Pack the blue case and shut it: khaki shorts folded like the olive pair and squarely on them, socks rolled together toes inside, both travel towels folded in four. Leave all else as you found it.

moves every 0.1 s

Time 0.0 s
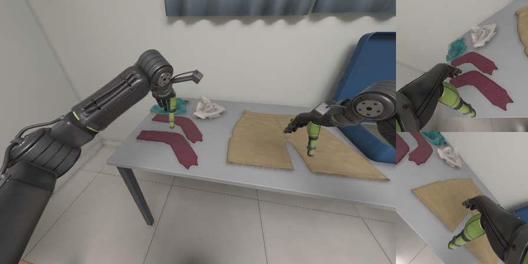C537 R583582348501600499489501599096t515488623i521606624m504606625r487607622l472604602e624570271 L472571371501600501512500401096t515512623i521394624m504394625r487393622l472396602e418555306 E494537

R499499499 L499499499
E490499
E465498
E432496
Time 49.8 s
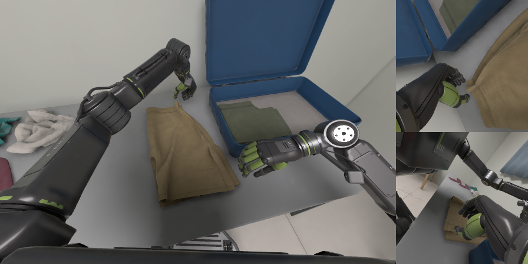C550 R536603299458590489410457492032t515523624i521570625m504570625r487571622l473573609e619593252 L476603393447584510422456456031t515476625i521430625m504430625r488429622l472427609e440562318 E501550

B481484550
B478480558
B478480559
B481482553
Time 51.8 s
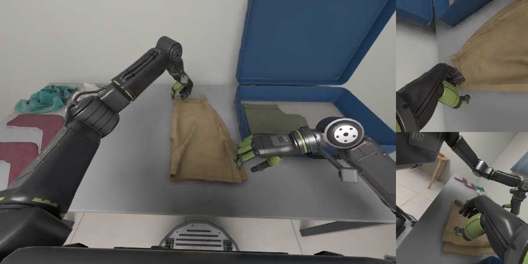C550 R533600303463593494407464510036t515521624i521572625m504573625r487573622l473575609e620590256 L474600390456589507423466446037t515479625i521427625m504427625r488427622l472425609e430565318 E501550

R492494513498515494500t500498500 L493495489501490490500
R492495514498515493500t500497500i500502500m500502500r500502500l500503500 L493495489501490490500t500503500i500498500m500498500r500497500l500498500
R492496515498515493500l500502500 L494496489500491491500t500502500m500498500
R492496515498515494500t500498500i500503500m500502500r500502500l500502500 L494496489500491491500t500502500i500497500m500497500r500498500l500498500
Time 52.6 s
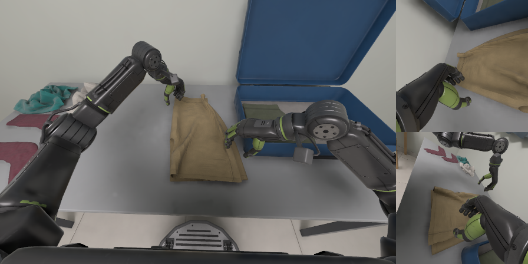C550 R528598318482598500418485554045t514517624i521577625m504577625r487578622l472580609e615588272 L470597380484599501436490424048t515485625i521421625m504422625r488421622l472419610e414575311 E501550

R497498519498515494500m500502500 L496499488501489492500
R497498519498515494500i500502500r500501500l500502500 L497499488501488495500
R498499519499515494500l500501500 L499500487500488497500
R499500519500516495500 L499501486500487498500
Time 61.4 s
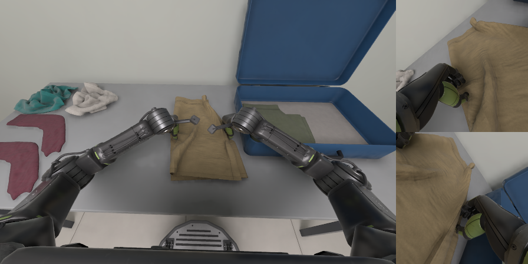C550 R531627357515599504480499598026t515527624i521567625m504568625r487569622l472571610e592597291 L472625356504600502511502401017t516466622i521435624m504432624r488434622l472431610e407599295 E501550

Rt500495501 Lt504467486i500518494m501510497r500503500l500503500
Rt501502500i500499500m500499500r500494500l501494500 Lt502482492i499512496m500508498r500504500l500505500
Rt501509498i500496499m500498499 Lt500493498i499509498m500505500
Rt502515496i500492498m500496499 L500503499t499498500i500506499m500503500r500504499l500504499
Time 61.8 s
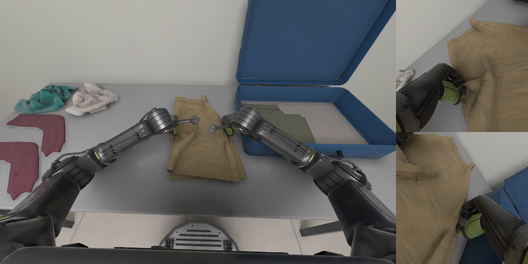C550 R531628357515599504480499598020t515531623i521566625m504567625r487564622l473566610e592597291 L472625356504600502511502401003t517456619i520439624m504437624r488437622l472436610e407599295 E501550

Rt501513497l500498500 Lt499501502i500504500r500505499l500503500
R501502499t502516495i500491498m500495499r500499500l500498500 Lt499502501m500502500r500503500
R501502499t501512496i500492498m500496499r500498500 Lt499505502i500500501m500500501r500499500l500498500
Rt501513495i500490497m500495499r500497500l500497500 Lt499509503i500497501m500499502r500497500l501497500
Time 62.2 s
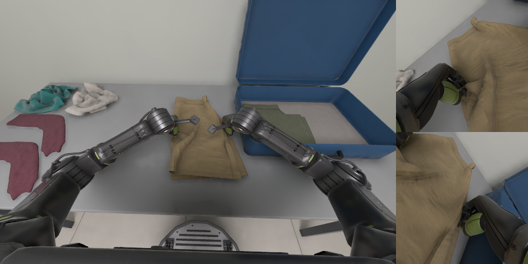C550 R531628357515599504480499598002t517544620i521561624m504561624r487562622l473564610e592597291 L472626356504600502511502401007t516462622i521440624m504438624r487439622l472437609e407599295 E501550

R501503498t500506498i500492498r500497500 Lt499510503i500496501m500498501r500496500l501496500
Rt500507498i499491498m500497500r500497500l500497500 L500502498t500503501i500498501r500503500l500504500
Rt500506498 Lt500495499i500501500m500500501r500505500
Rt500503499i500492498r500497500l500497500 Lt501490497i500504499m500502500
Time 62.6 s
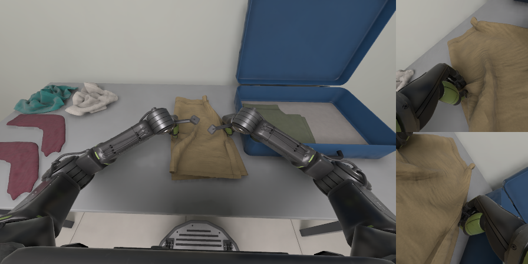C550 R531628357515599504480499598000t517545620i520561624m504558623r487558622l473560610e592597291 L472625356504600502511502401011t515465623i521440625m504438624r487440622l472439609e407599295 E501550

Rt499500501i500494499m500500501 L500503499t501490497i500504499
Rt499499501m500501501 Lt501487495i500507498m500503499
Rr500499500l500499500 Lt501486495i500508498m500504499
Rt500506498i500492498m500498499r500498500l500498500 Lt503477490i499513495m500506498r500501500l500501500
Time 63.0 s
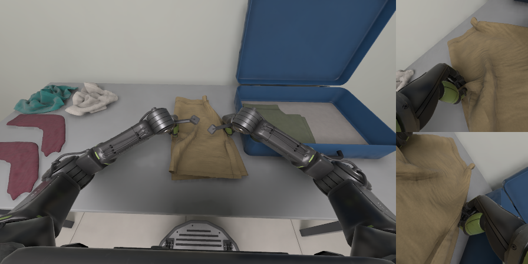C550 R531628357515599504480499598001t516543621i521559625m504558624r487556622l472558610e592597291 L472625356504600502511502401003t516459622i521441625m504439624r487441622l472440609e407599295 E501550

R502503498 Lt503476488i499515494m500507497r500502500
Rt501513494i500488496m500496498 Lt504471484i499519492m500509497l500502500
R501503498t502518492i499485495m500496499 Lr500503499
Rt503526486i498480492m501494498 L499503498t505468481i499522491m501510497
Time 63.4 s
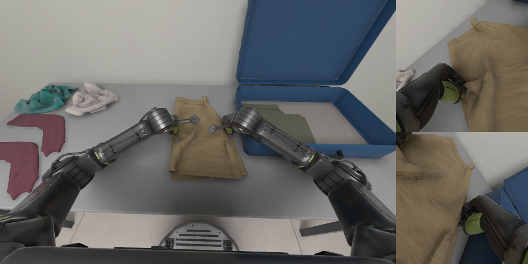C550 R531627357515599504480499598000t516544621i521559625m504554622r487554622l472556610e592597291 L472625356504600502511502401001t515458622i520441625m503441624r487442622l472442609e407599295 E501550

Rt504527484i498479491m501495498r500499500l500499500 Lt505467480m501510496r500503499l500501500
Rt505531481i500475489m500494498r500498500l500498500 Lt504465479i496522490m501511496r501504500l500502500
Rt507531480i502474489m500495498 Lt504464478i491519491m500511495
Rt507532480 Lt504464478m500512495r500503500l501502500
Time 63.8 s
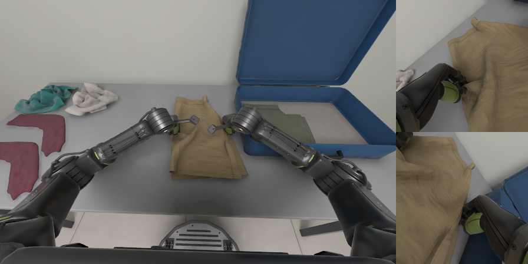C550 R531627357515599504480499598000t516547620i521560626m504550622r487553622l472555610e592597291 L472625356504600502511502401000t515457622i524443625m504442624r488445622l472444609e407599295 E501550

Rt506532480i500473488m500495498r500499500l500499500 L500503499t505464478i494522490
Rr500498500l500499500 Lr500502499l500501500
Ri496472487m501494497l500498500 Li497524489r500502499l500501500
Rt506525484m501493497r500498500 Lt507464477i498525488m502512495l500501500
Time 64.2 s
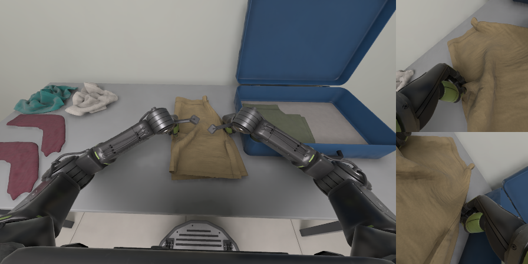C550 R531627357515599504480499598000t515553618i523558626m504551623r487551622l472553610e592597291 L472625356504600502510502401000t514457622i522442625m503443624r487446622l472445609e407599295 E501550

Lr500503500
Rt506525483
Rt506521485i497478489m501492496l500499500
Rt506519486i497482491
hold
Rr500499500
Ri498481491
hold
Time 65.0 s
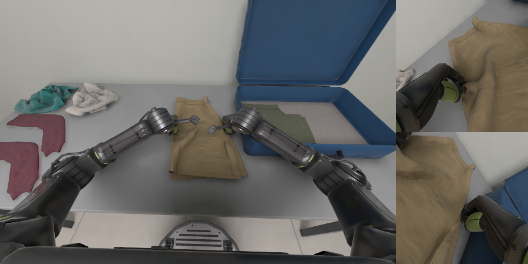C550 R531628357515599504480499598000t513559616i521550623m503550623r487549622l472551610e592597291 L472625356504600502510502401000t515457622i521442625m505444624r487447622l472446609e407599295 E501550

R501501499 L499502498
R501498499500501500500i498481490l500499500 L498500498499500501500
L498499499l500501500
L498500499i498526488
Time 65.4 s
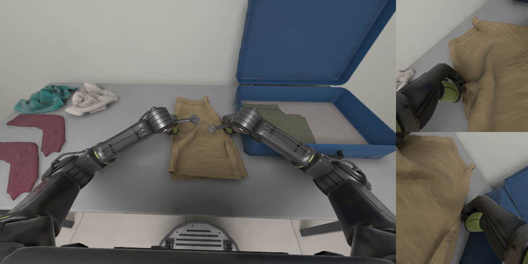C550 R531628357515599503481499598000t513559616i521550624m503550623r487549622l472551610e592597291 L472625356503600502510501401000t515456622i521442625m505444624r487447622l472446609e407598295 E501550

Lr501501499
L500499499500500500500
hold
Lt506463477
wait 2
R500497499
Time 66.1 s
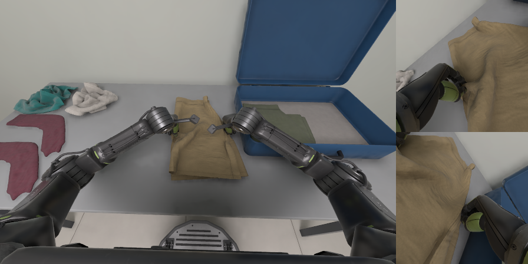C550 R531627356515599504481499598000t514559616i522550624m503550623r487549622l472551610e592597291 L472625356504600502510501401000t515456622i522441626m505443625r487447622l472447609e407598295 E501550

R500494499
R500491499 Lr500502500
R501489499
R501489499
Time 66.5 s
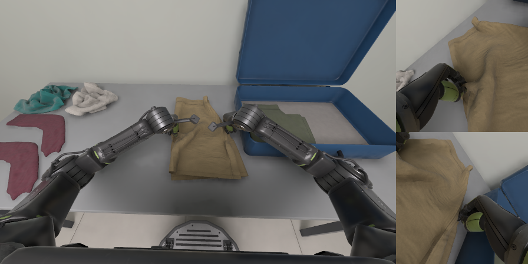C550 R532624356515599504481499598000t514559616i522550624m503550623r487549622l472551610e592596292 L472625356503600502510501401000t515456622i522441626m505443625r487448622l472447609e407598295 E501550

R501490499
R500490500
R500491500t507519487
R500493499t505511494i498487494m502495498r500502500l500502500
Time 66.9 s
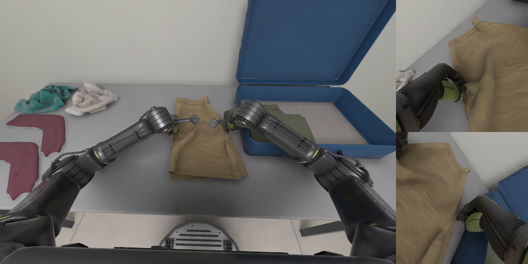C550 R532620357515599504481499598000t514559616i521550624m503550623r487549622l472551610e592595293 L472625356503600502510501401000t515456622i522441626m505443625r487448622l472447609e407598295 E501550

R500494499t503491504i499500499m501503501r500508500l500506500
R500495499t501476507i501509502m500509502r500511500l500509500
R500495499t500475507i501510503m500509502l500509500
R500495499t500472506i501513503m500512502r500508500l500510500
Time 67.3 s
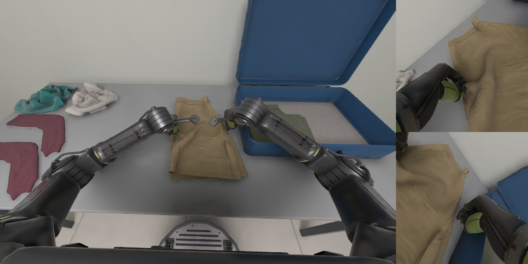C550 R532619356515599503481499598000t514556615i522553624m503553623r487559622l472559610e592594293 L472625356503600502510501401000t515456622i522441626m505443625r487448622l472447609e407598295 E501550

R500495499t499473507i502511504m500511503
R499495499t499477505i500511502m500511502r500507500l501508500
R499495500i499505499
R500496500t501492501i499507499m501507500r500507500l500507500
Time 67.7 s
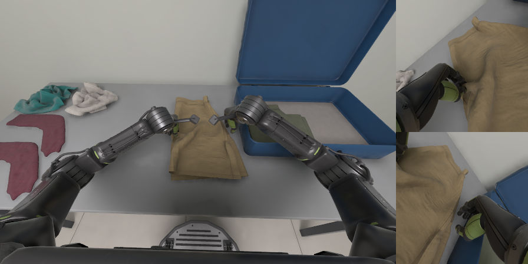C550 R532617357515599504481499598025t513526623i522567627m503567626r487567622l473570610e592593294 L472625356503600502510501401000t515456622i522441626m505443625r487448622l472447609e407598295 E501550

R500497499t501497501i499503499m501503500r500503500l500503500
R500497499t501493501i499507500m500507500r500507500l500507500
R500497499i499504499r500505500l500505500
Rt501494501i499506499m500506500r500506500l500506499
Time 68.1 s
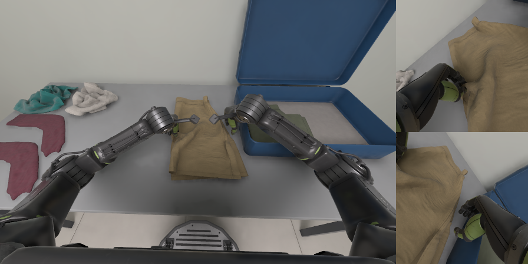C550 R532616357515599504481499598038t514520624i521574626m504574626r487574622l473576610e592593294 L472625356503600502510501401000t515456622i522441626m505443625r487448622l472447609e407598295 E501550

Rm500503499
Rl500502500
hold
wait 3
R497499499500501501500
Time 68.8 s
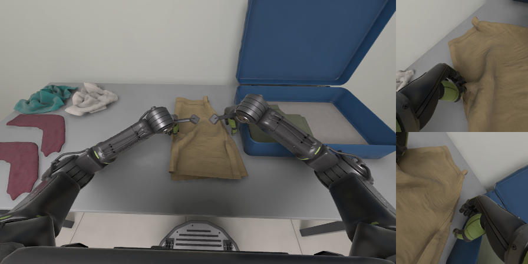C550 R532616356515599504481499598045t515517625i521577625m504576625r487577622l472580609e592593294 L472625356503600502510501401000t515456622i522441626m505443625r487448622l472447609e407598295 E501550

R494499498499502503500
R490501498499503506500
R489503498499504507500
R491506498499505507500
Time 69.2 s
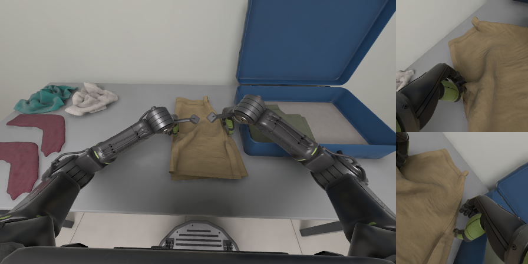C550 R528617356508600502485500599045t515517625i521577625m504576625r487577622l472580609e590595294 L472625356503600502510501401000t515456622i522441626m505443625r487448622l472447609e407598295 E501550

R494508499499504506500
R497511499499502504500
R499512499
R500511499
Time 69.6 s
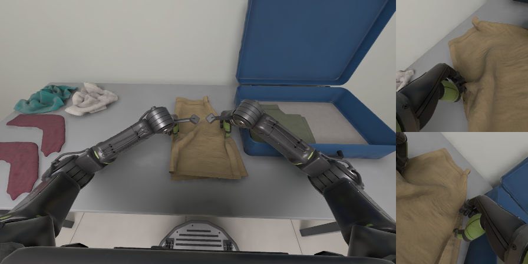C550 R526622356502600500489500599045t515517625i521577625m504576625r487577622l472580609e589598292 L472625356503600502510501401000t515456622i522441626m505443625r487448622l472447609e407598295 E501550

R501507500
R500503500
hold
hold
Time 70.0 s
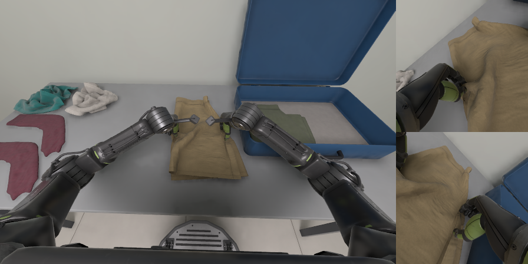C550 R526624356502600500489500599045t515517625i521577625m504576625r487577622l472580609e589599291 L472625356503600502510501401000t515456622i522441626m505443625r487448622l472447609e407598295 E501550

hold
R500500499
R500501499i501500500
R500502499
R500502499
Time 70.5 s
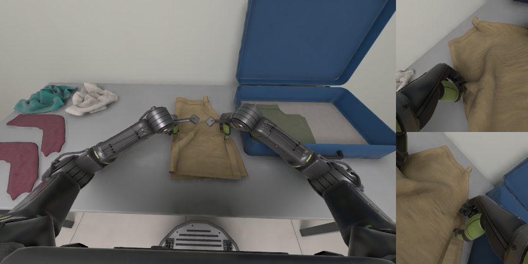C550 R526625356502600500489500599045t515517625i522577625m504576625r487577622l472580609e589599291 L472625356503600502510501401000t515456622i522441626m505443625r487448622l472447609e407598295 E501550

R500502499
hold
R501501500i499500500
R501501500
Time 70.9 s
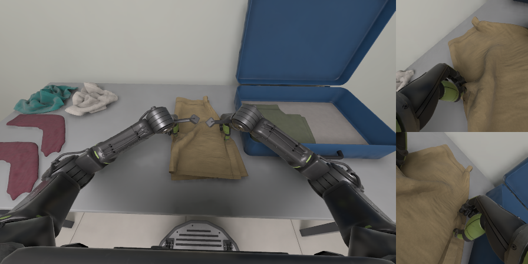C550 R526626356502600500489500599045t515517625i521576625m504576625r487577622l472580609e589600291 L472625356503600502510501401000t515456622i522441626m505443625r487448622l472447609e407598295 E501550

R500502499
R499502499
hold
R500500499
Ri500501500
hold
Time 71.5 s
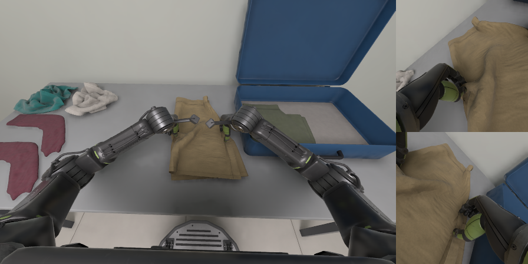C550 R526627356502600500489500599045t515517625i521576625m504576625r487577622l472580609e589600290 L472625356503600502510501401000t515456622i522441626m505443625r487448622l472447609e407598295 E501550

hold
R500501500
hold
R500502499t500500499
R500502499i501501500
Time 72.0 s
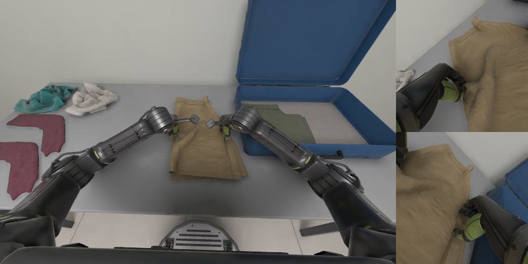C550 R526627356502600500489500599045t515517624i521576625m504576625r487577622l472580609e589600290 L472625356503600502510501401000t515456622i522441626m505443625r487448622l472447609e407598295 E501550

R500502499
R500503499
Ri500502501
R500503499t500501501
Rt500504500i500499500m500499500r500494500l500494500
Rt501515498i500493499m500496499
Rt502524495i500488498m500493499r500495500l500495500
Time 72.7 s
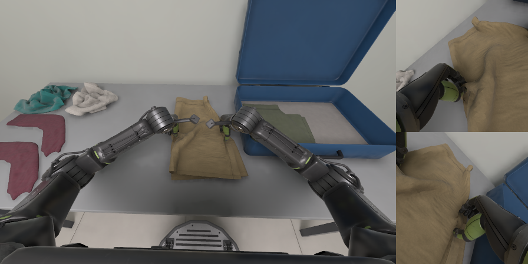C550 R526627356501600501489499599040t515520624i521575625m504575625r487573622l472575609e589600290 L472625356503600502510501401000t515456622i522441626m505443625r487448622l472447609e407598296 E501550

Rr500497500l500497500
R500503498t501514497i500490499m500494500r500496500l500495500
R500503498t499503500i500494499r500495500l500494500
R500504498t499499501m500498500l500496500
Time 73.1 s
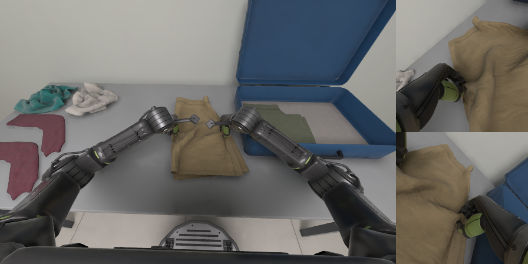C550 R526627356501600501489499599015t517537621i521568625m504567624r487568622l472569609e589600290 L472625356504600502510501401000t515456622i522441626m505443625r487448622l472447609e407598296 E501550

Rt499494502i500499500m500501501r500501500l500501500
Rt498488503i500503501m500504501r500504500l500505500
Rt498488503i500504501m500504501r500505500l500506500
Rt499489502i500504501
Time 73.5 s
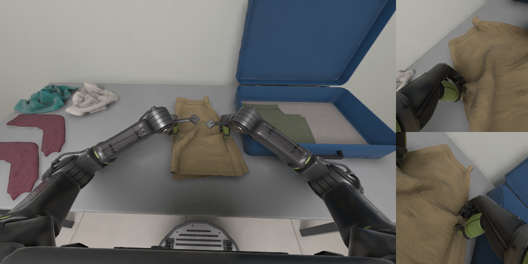C550 R526627356501600501489499599026t515528624i521568625m504570625r487570622l472572609e589600290 L472625356504600502510501401000t515456622i522441626m505443625r487448622l472447609e407598296 E501550

Rt499491501i500504501
Rt499494501i500502501m500499500r500499500l500498500
hold
R501503498t500503500i500499500r500494500l500494500
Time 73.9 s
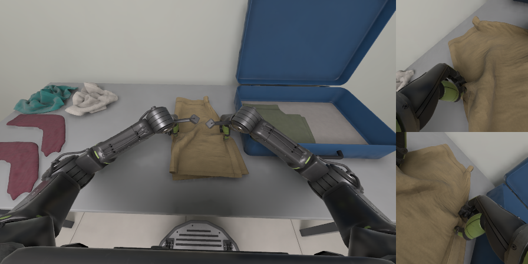C550 R526627356501600501489499599031t515524624i521569625m504570625r487571622l472572609e589600290 L472625356504600502510501401000t515456622i522441626m505443625r487448622l472447609e407598296 E501550

Rt501514497i500494499m500497499r500494500l500494500
Rt502524493i500489497m500494498
R500504498t502523492i499487496m500493498r500497500
Rt501517494i499488497m500495499r500498500l501498500
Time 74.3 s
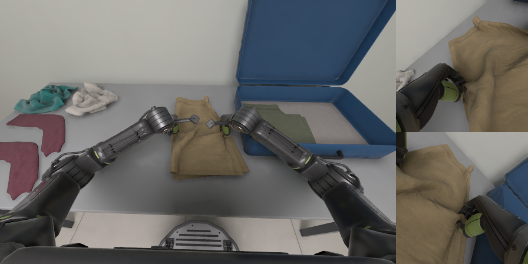C550 R526627356501600501489499599010t516539621i521565624m504564623r487564622l472567609e589600290 L472625356504600502510501401000t515456622i522441626m505443625r487448622l472447609e407598296 E501550

Rt501511497m500497500r500498500l501497500
Rt501511496i500489497m500497499r500498500
Rt501512495i500488497m501496499r500497500l500497500
Rt501513495i500487497m501495499
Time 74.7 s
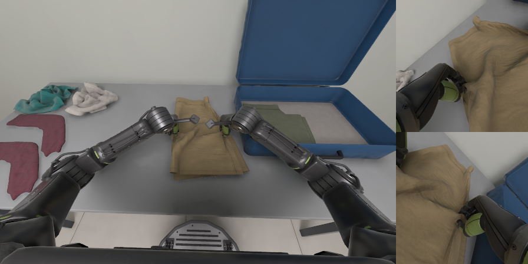C550 R526627356501600501489499599008t516540621i521564624m504563624r487562622l473564609e589600290 L472625356504600502510501401000t515456622i522441626m505443625r487448622l472447609e407598296 E501550

hold
R501504498t501514494i500487496r500498500l500499500
Rt501515494i499486496m500495499l500498500
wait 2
R501504498t501516494i500486496m500495498r500499500l500499500
Rr500498500
Rt501517493i499485495m500494498l500499500
Rl500499500
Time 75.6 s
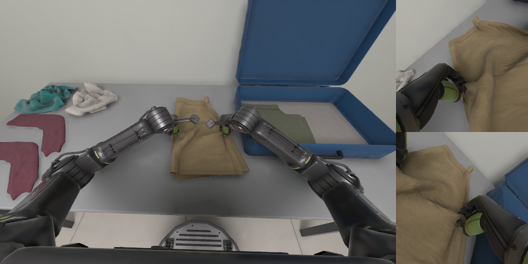C550 R526627356501600501489499599007t517540622i521563625m504561625r487557622l472559609e589600290 L472625356504600502510501401000t515456622i522441626m505443625r487448622l472447609e407598296 E501550

R501504498
R501503498
hold
R501504498
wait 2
R501501498499501500500 L500497499
R502498498 L499493499500501501500
R502493498499502500500r500499500 L499489500500502502500m500512494
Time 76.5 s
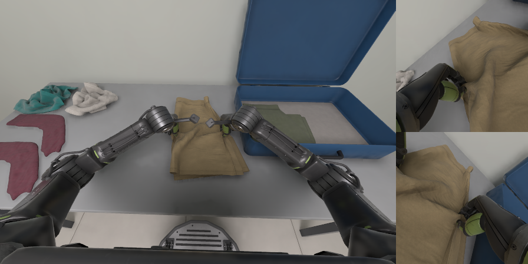C550 R526626356501600500490500599006t516540622i520562625m504560624r487557622l472559609e589600290 L472624356503600501510501400000t515456622i522441626m505443625r487448622l472447609e407598296 E501550

R502488498l500499500 L498486500499502502500
R501485498500501500500t501517493m500495498 L498485500499502502500
R501485499500501501500 L497485499
R502486499499502500500i500486496 L497486499500501501500
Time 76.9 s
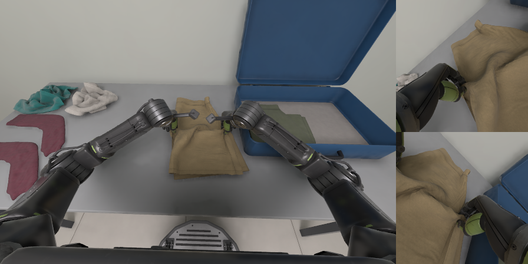C550 R526621355500600500492500600005t516541622i520562625m504560624r487556622l472558609e589599292 L471618356500600500507500400000t515455622i522441626m504443625r487449622l472447609e407595298 E501550

R502485499500502500500 L496486499500502501500
R502484499500502500500t501517492i500485495m500494498r500499500 L496485500500502500500
R503485499t501518492l500499500 L495485500
R503485499500501500500 L495486500500501500500i497527487
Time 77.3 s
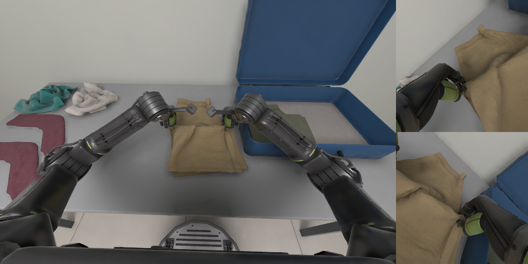C550 R527615355500600499494501600004t517541622i521561625m504559625r487555622l472557609e589596294 L469612356500600500504500400000t516455622i522441626m504443625r487449622l472447609e406593299 E501550

R504485500500502499500i499485495 L494486500
R504485500500502499500r500499500 L493486500500501501500
R504486500m501494498 L493487500500501501500
R505488500500501500500t500519492l500499500 L494489500500501500500
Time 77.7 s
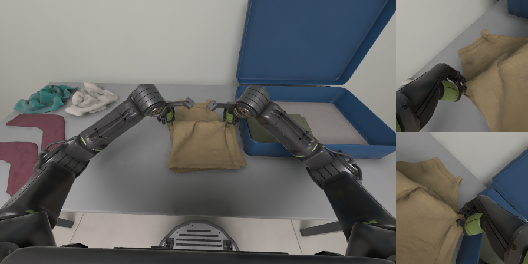C550 R527609355500600499496501600004t518541622i521561626m504558625r487554622l472557609e588594296 L468607356500600500502500400000t517455622i523441626m504443625r487449622l472447609e405590300 E501550

R505491500 L494491500
Ri499484495
R504498500500501499500r500499500
Rt498519492m500494498l500499500
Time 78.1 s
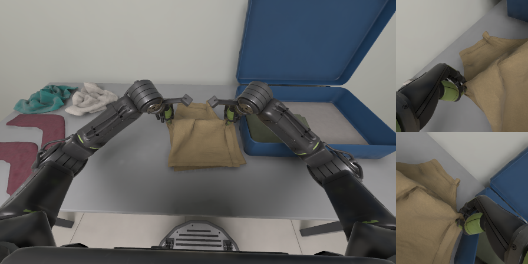C550 R528607355500600499496501600003t521542623i522561626m504557625r487553622l472555609e588593297 L467605356501600500501500400000t517455622i523441626m504443625r487449622l472447609e405589300 E501550

Ri498483494
R503498499r500499500 L496498499
R502493499501501499500t498520491i498482494m500493497l500499500 L499494500500499502500
R502487500 L501488500
R502479500501501499500r500499500 L500481500
